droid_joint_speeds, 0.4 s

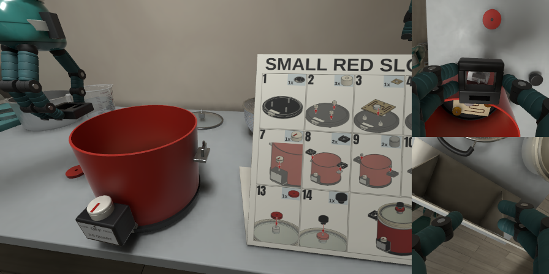R joints 87 87 -58 99 103 -101 107, 441 -374 302, 0 0 -100, 31 -95 0, 40, tips 0 -29 146, 12 28 147, -12 28 147. L joints 120 57 -118 92 -62 63 36, 511 202 185, 1 0 -100, 99 -16 1, 48, tips 0 33 146, 12 -32 147, -12 -32 147. Torso joints 474. Base. Head -8 29. Camera 198 -12 272, 87 -12 -48, -14 -99 0

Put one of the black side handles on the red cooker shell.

[0.00, 0.00, 0.00, 0.00, 0.00, 0.00, 0.00, 0.68, 0.000, 0.000, 0.000, 0.000, 0.000, 0.000, 0.000, 0.000, 0.000, -0.10, 0.00, 0.05, -0.02, -0.02, -0.05, -0.22, 0.64, 0.000, 0.000, 0.000, 0.000, 0.000, 0.000, 0.000, 0.000, 0.000, 0.000, 0.000, 0.000, 0.000, 0.00, 0.00]
